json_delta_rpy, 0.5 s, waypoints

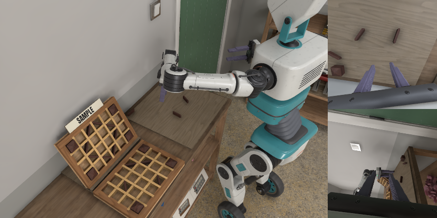R 420 -86 195, 42 91 0, 0 0 -100, 45. L 486 342 77, 12 7 -99, -61 79 -2, 50. Base. Camera -425 1073 1070, 57 -46 -68, -63 -78 0

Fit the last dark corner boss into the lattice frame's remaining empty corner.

{"right": {"position": {"x": 0.0, "y": 0.1, "z": 0.0}}, "left": {"position": {"x": 115.4, "y": -137.0, "z": -3.3}, "rotation": {"roll": 3.1, "pitch": -2.6, "yaw": -11.2}}, "base": {"forward": 0.0, "left": 0.1, "turn_left": 0.0}}
